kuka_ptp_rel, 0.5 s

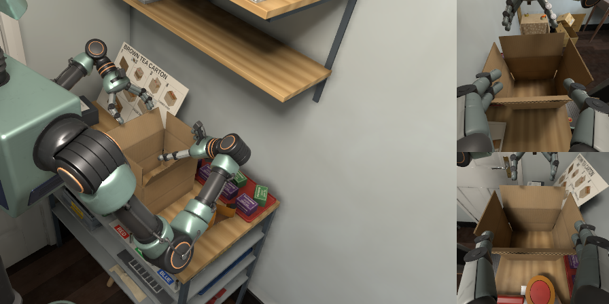R joints 14 24 103 81 -92 25, 495 -156 308, 12 84 -53, 99 -10 6, 126, tips 0 -75 146, 12 74 146, -12 73 147. L joints 28 2 86 64 -109 11, 523 54 310, -12 -84 -53, -98 19 -9, 101, tips 0 59 146, 12 -58 146, -12 -58 146. Torso joints 911. Base. Camera -311 -688 1178, 68 31 -67, 53 -83 16

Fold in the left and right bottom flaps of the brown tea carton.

R: PTP_REL {A1 0.04, A2 -0.19, A3 0.59, A4 -0.08, A5 0.11, A6 0.36}
R: SET_thumb({thumb_x 0.0, thumb_y 0.1, thumb_z -1.0})
L: PTP_REL {A1 -0.09, A2 -0.13, A3 0.42, A4 0.34, A5 0.21, A6 0.49}
L: GRIP(100.2)
